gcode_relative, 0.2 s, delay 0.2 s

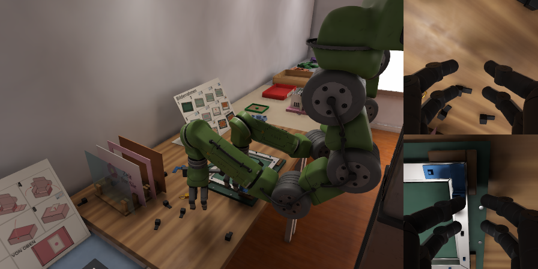R 371 59 53, 8 0 -100, -1 100 -1, 17, tips 18 -13 141, 18 20 147, -18 20 147, -18 -20 146. L 415 231 77, 2 -2 -100, -51 86 -3, 30, tips 19 23 147, 18 -23 147, -18 -23 146, -18 23 147. Base. Camera -10 782 668, 53 -72 -44, -82 -58 -3

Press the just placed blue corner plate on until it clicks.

T1 G91 G1 X1.9 Y1.8 Z14.7 A-0.1 B0.3 C-0.2 S33.8
T1 M100 (thumb) 0.1 -3.0 0.7
T2 G91 G1 X0.5 Y-1.1 Z-0.6 A-0.1 B-0.1 C-0.3 S29.3
M100 (base) -0.1 0.1 0.0
